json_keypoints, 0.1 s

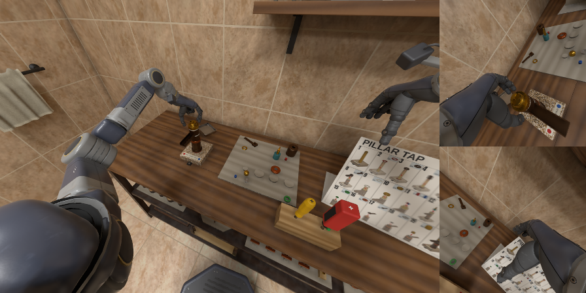R 532 -260 388, 0 0 -100, 100 0 0, 96, tips 15 -12 123, 21 106 124, 4 106 125, -13 107 122, -28 104 102. L 622 332 217, 0 0 -100, -76 64 0, 57, tips 15 -11 125, 24 -82 126, 6 -83 126, -10 -40 66, -22 -39 59. Base. Head 18 44. Camera 113 26 614, 68 22 -70, 31 -95 0
{"right": {"points": [532.1, -260.3, 507.8, 473.8, -260.2, 387.9, 589.8, -260.2, 387.7], "thumb": [15.0, -12.0, 123.1], "index": [21.1, 105.6, 124.2], "middle": [4.0, 106.3, 125.3], "ring": [-12.5, 106.7, 121.6], "little": [-28.1, 104.4, 102.2]}, "left": {"points": [622.3, 332.4, 337.4, 593.2, 357.0, 217.3, 651.8, 307.6, 217.4], "thumb": [15.1, -10.7, 124.5], "index": [24.1, -82.2, 125.6], "middle": [5.9, -82.6, 125.6], "ring": [-10.2, -40.4, 65.7], "little": [-21.8, -39.4, 59.3]}, "base": [0.0, 0.0, 0.000], "head": [0.315, 0.767]}

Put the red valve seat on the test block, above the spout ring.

{"right": {"points": [532.0, -260.5, 507.8, 473.6, -260.4, 388.0, 589.6, -260.4, 387.7]}, "left": {"points": [615.7, 362.8, 355.0, 583.8, 384.2, 235.0, 647.6, 341.3, 235.0], "thumb": [14.9, -10.8, 124.5], "index": [24.1, -82.8, 125.5], "middle": [5.4, -83.3, 125.6], "ring": [-10.2, -40.0, 65.8], "little": [-21.5, -39.5, 59.4]}, "base": [0.1, 0.0, 0.000]}
